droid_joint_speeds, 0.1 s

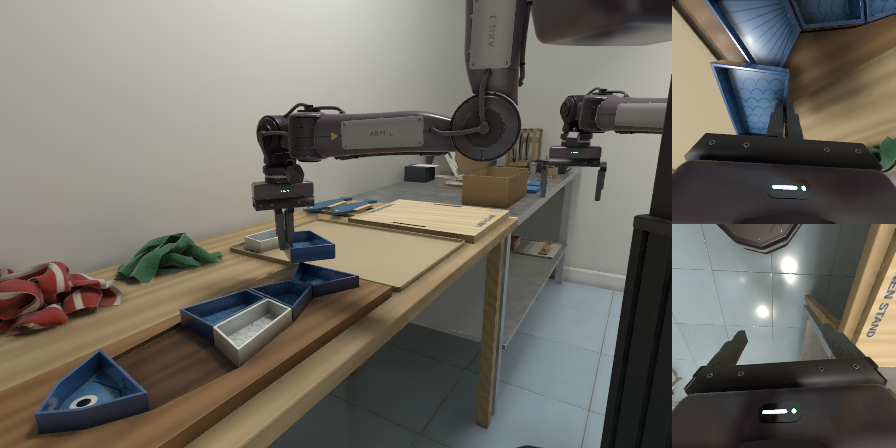R joints -11 1 0 107 13 -96 30, 392 -246 109, 0 0 -100, 68 73 0, 110. L joints -2 -4 53 96 -18 -92 -32, 306 495 79, 0 0 -100, -6 100 0, 3. Torso joints 836. Base. Camera -477 589 314, 94 -24 -25, -25 -97 -3

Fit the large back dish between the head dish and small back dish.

[0.00, 0.00, 0.00, 0.00, 0.00, 0.00, 0.00, 0.00, 0.27, 0.52, 0.29, -0.62, 0.51, 0.05, 0.50, 1.00, 0.000, 0.000, 0.000, 0.00]
